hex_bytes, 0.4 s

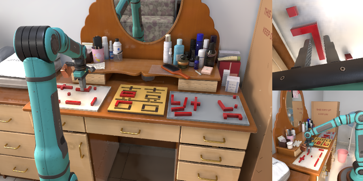R -332 664 1275, 0 100 0, -18 0 -98, 26. Camera 696, -1 48 88, 100 2 0

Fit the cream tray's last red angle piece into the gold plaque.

7FB803806800800800FFF
